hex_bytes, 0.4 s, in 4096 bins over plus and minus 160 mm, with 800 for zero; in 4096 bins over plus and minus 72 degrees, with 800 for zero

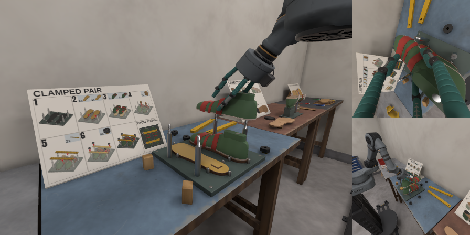R 174 104 621, -44 76 47, 89 32 32, 69. Base. Camera 311, 0 26 97, 100 0 0

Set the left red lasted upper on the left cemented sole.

53944996F80D7F27F8909800800800
